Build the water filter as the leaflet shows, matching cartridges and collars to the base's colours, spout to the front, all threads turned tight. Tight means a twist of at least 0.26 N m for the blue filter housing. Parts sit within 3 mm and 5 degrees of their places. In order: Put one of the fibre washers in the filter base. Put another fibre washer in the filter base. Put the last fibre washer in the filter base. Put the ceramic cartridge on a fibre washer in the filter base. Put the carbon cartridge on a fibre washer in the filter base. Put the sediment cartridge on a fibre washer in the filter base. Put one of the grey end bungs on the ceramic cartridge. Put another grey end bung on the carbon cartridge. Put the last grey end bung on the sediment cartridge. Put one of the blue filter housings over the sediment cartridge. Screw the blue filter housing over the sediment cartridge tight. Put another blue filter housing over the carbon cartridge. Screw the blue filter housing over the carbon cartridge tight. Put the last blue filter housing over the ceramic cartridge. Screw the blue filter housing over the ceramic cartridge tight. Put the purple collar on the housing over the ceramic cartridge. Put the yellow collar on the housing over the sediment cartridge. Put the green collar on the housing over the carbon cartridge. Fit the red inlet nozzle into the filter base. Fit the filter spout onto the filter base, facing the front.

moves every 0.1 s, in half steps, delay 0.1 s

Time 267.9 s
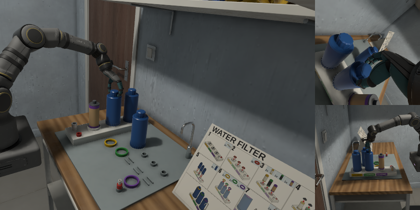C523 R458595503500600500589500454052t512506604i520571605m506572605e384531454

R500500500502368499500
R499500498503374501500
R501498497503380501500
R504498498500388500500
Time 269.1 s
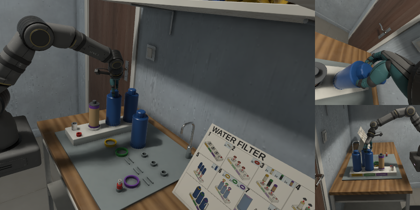C523 R457595503501600499486501599052t512506604i520571605m506572605e411525425

R504500498501376502500
R504502498499388503500
R500502496498424501500
hold
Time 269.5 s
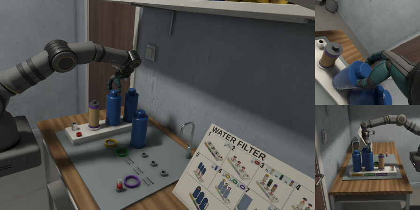C523 R458595503501600500422500562052t512506604i520571605m506572605e424544435

hold
R499498498t500503500i500497500m500497500
Rt500509500i500491500m500492500
Rt500512500i500487500m500488500
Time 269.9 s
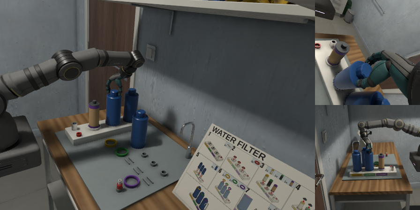C523 R457595503500600500412500548052t512507604i520571605m506571605e425550439

Rt500512500i500488500m500488500
Rt500506500i499500500m500498500
Rt501511498i499496499m499495498
Rt502524494i498489497m499490496
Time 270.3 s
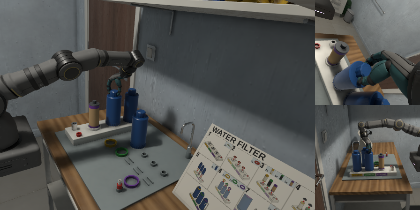C523 R457595503500600500412500548037t512513605i521562606m506563606e425550440

Rt503533489i498483496m499484494
R500500500500506500500t503531489
R500498500500536500500t503533488i498481495m500482494
R500498500502572499500
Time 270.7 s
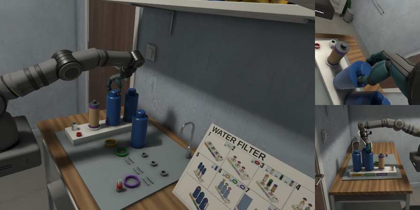C523 R458595503500600499413501550034t512516604i520562605m505563605e425550439

R500498500502604499500
R500500500500622500500
R500500500500632500500
R502500499500634500500
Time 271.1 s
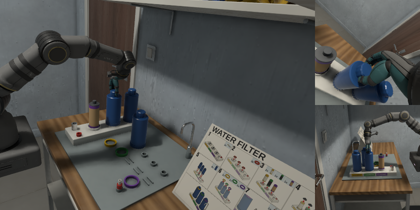C523 R457595503500600499457501590034t511515604i521561605m505562605e419534428

R501500497502632499500
R501502497500628500500
R501502497500622500500
R501502497500614500500t506533488
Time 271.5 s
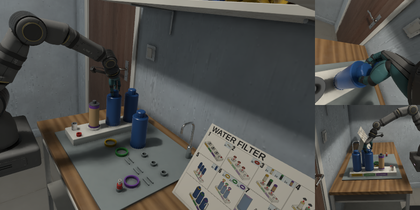C523 R457595503500600499533501594033t510516604i521561605m505563605e403521424

R501502497502608499500
R501502497500608500500
R501502497499612498500
R502500499497620499500
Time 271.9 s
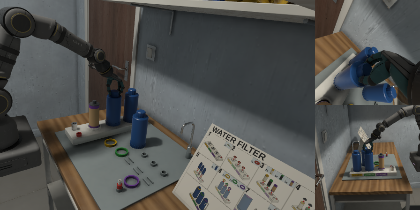C523 R457595503498600501584501554033t511516604i521562605m505563605e390518431

R502500499497628497500
R501500497497632497500e475560600
R501500497497636497500
R501500497497636499500
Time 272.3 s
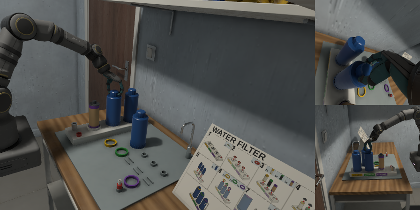C523 R458595503499600501598501482034t512516604i521562605m506563605e384524445

R501500497497636499500
R499500498498610501500t503518496i498491498m500491497
R499502498500566500500t501500500i500501500m500499500
R499500498500526500500t500499500m500501500
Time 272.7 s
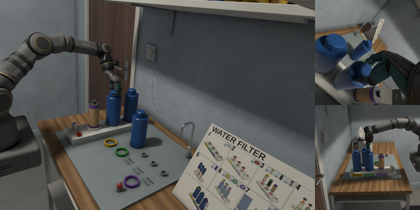C523 R458595503500600500560500420034t512516604i521562605m506563605e390541460

Rt500499500i500501500m500501500
R499500498t500499500i500502500m500502500
Rt500498500i500502500m500502500
Rt501491500i499508500m500508500
Rt501492500i499510500
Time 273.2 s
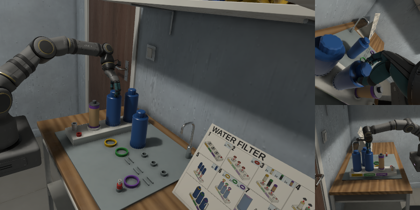C523 R457595503500600500555500417040t512513605i521565605m506566606e392544462

Rt501495500i499506500m500504500
Ri499501500
R502498499500476500500
R502498499500434500500t500501500
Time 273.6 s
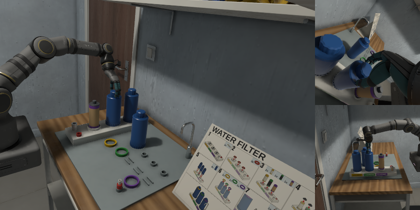C523 R457595503500600500556500417053t513506605i520573605m506572606e392544462

R501498497500394500500
R498498496500372500500
R499500498500366500500
R500500500500366500500
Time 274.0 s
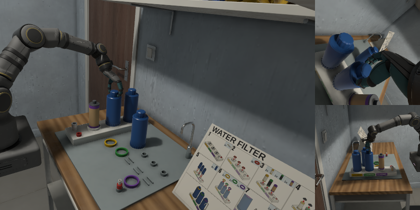C523 R458595503500600500589500454052t513507605i520572606m506572606e384531454

R500500500500368500500
R499500498501374502500
R501500497501380502500
R504498498502388499500
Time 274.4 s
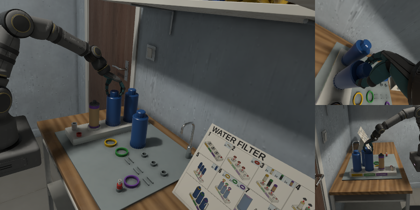C523 R457596503499600499595501531052t513507605i520572606m506572606e385520438

R506496498502394499500
R504498500502392499500
R504496500503386501500
R503496503503378503500
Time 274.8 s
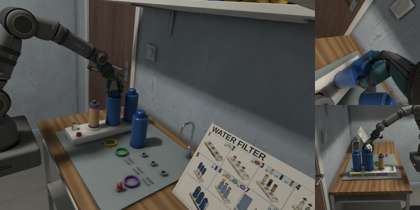C523 R457596503501600498557501582052t513507605i520572606m506572606e395518427

R503496503504372505500
R503496501504368505500
R504498498502366504500
R504498498501368502500
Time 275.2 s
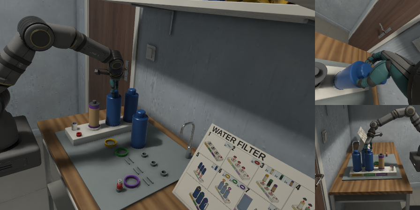C523 R457595503501600499486501599052t513507605i520572606m506572606e411525425

R504500498501374502500
R502502499501388502500
R501502497499426503500
R500500496498462501500
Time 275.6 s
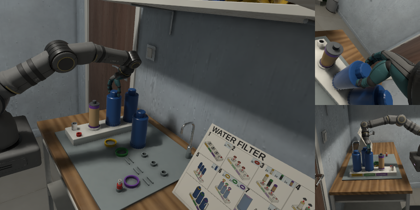C523 R458595503501600500421500562052t513507605i520572606m506572606e424544435

hold
R499498498500498500500t500503500i500497500m500496500
Rt500509500i500492500m500491500
R500500500t500512500i500489500m500488500
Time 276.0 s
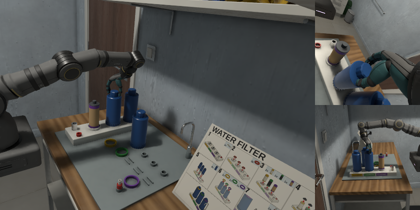C523 R458595503500600500412500548051t513507605i520571606m506571606e425551440

Rt500511500i500488500m500489500
Rt500499500i500494500m500499500
Rt500506499i500497499m500495498
Rt502520495i499492498m499489496
